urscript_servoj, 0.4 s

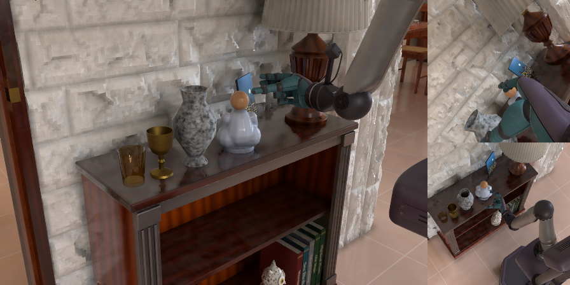R joints -9 24 10 139 22 -70 77, 527 104 547, 81 57 -10, 58 -82 0, 96, tips 15 -12 123, 24 106 124, 6 106 125, -10 40 66, -21 39 60. Torso joints 603. Camera -181 843 800, 71 -60 -37, -64 -77 0
servoj([-0.1625, 0.4108, 0.1661, 2.4291, 0.3765, -1.2259, 1.3361])
rq_move(0)
set_thumb([0.015, -0.012, 0.123])
set_index([0.024, 0.106, 0.124])
set_middle([0.006, 0.106, 0.125])
set_ring([-0.010, 0.040, 0.066])
set_little([-0.021, 0.039, 0.060])
set_torso([0.603])

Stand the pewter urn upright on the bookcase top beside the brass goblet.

halt
